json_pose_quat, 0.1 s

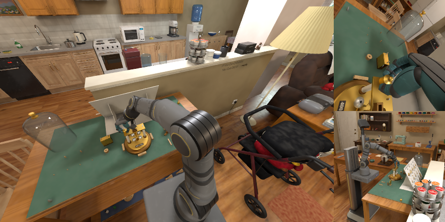R 448 206 164, -1 -1 -100, 48 88 -1, 16, tips 13 26 104, 20 54 105, 6 55 106. Base. Camera 16 129 659, 68 -27 -68, -37 -93 0
{"arm": {"position": [0.448, 0.206, 0.164], "rotation": [0.005, -0.246, -0.969, 0.004], "gripper": 0.016, "thumb": [0.013, 0.026, 0.104], "index": [0.020, 0.054, 0.105], "middle": [0.006, 0.055, 0.106]}, "base": [0.000, 0.000, 0.000]}

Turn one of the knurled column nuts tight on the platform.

{"arm": {"position": [0.448, 0.204, 0.163], "rotation": [0.001, -0.477, -0.879, 0.004], "gripper": 0.000, "thumb": [0.013, 0.034, 0.102], "index": [0.019, 0.049, 0.104], "middle": [0.005, 0.049, 0.103]}}
